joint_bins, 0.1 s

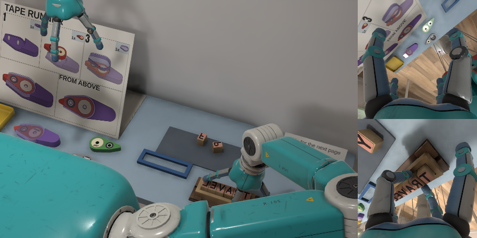R joints 80 89 -95 122 -83 58 47, 370 -345 846, 0 17 -99, -100 3 0, 29, tips 0 -22 123, 82 0 119, 0 20 123, -85 0 118. L joints 121 46 -84 83 -57 97 -27, 450 105 1140, 0 0 -100, 0 -100 0, 126, tips 0 73 123, 73 0 123, 0 -73 123, -73 0 123. Torso joints 388. Camera -290 -435 1809, 64 24 -73, 35 -94 0

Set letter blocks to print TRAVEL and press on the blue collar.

129 129 129 128 129 129 128 70 128 128 128 132 128 125 128 128 128 124 128 125 128 128 128 128 128 128 128 255 128 128 128 128 128 128 128 128 128 128 128 128 128
